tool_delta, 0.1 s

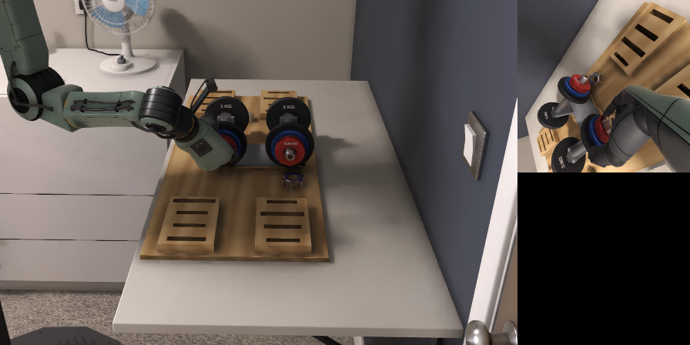R -80 609 1279, 9 25 96, 53 81 -26, 44, tips 20 13 148, 20 99 150, 8 53 90, -13 48 80. Base. Camera 738, 0 48 88, 100 -1 0

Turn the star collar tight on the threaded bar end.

R492506503500500502502t500500500i496505499m500500500r500500500 B500500500
